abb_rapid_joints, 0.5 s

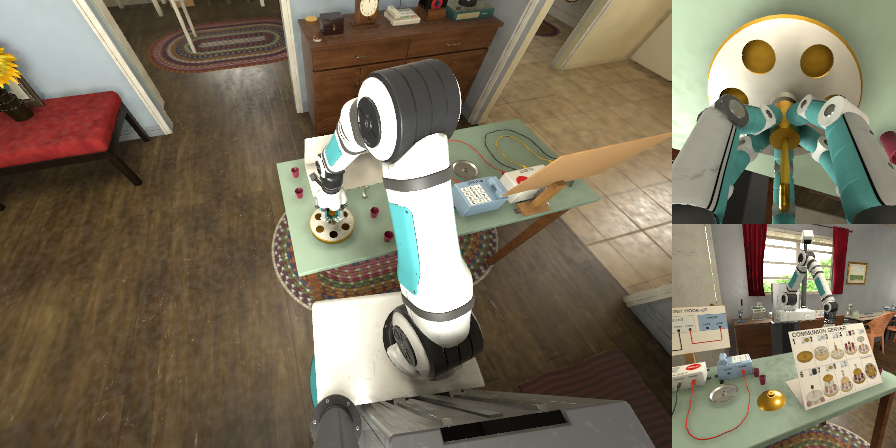R joints -16 33 114 0 33 126, 520 135 80, 0 0 -100, -35 -94 0, 17, tips 0 -16 145, 16 -6 145, 10 13 145, -10 14 146, -15 -5 145. Torso joints 685. Base. Camera 11 180 837, 52 -6 -85, -12 -99 0
MoveAbsJ [-16.1,32.5,114.2,0.4,33.2,126.3], vmax, fine, tool0;
g_MoveTo 17.4;
Set_thumb [0.0,-16.4,145.4];
Set_index [16.4,-5.6,145.5];
Set_middle [10.2,13.5,145.3];
Set_ring [-10.0,13.5,145.6];
Set_little [-15.2,-5.1,145.4];
Set_torso [685.1];
Set_base [0.0,0.0,0.0];

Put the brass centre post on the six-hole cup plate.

MoveAbsJ [-16.2,32.6,114.1,0.3,33.1,167.6], vmax, fine, tool0;
g_MoveTo 19.4;
Set_thumb [0.0,-17.4,145.4];
Set_index [17.8,-5.9,145.7];
Set_middle [10.5,14.6,145.5];
Set_ring [-10.1,14.6,145.7];
Set_little [-16.5,-5.1,145.6];
